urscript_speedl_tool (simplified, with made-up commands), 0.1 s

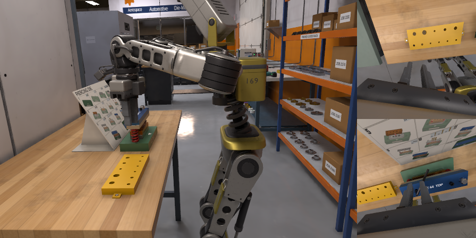R -252 221 1183, 0 100 0, 11 0 99, 18. L -147 200 774, 0 100 0, 41 0 91, 23. Base. Camera 1283, -1 25 97, 100 4 0

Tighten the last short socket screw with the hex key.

right: speedl(in_tool([-0.054, -0.006, 0.004, 0.00, 0.01, 0.68]), a=5)
right: rq_move(213)
left: speedl(in_tool([0.000, 0.000, 0.000, 0.00, 0.00, 0.00]), a=5)
left: rq_move(201)
set_base([0.000, 0.000, 0.00])
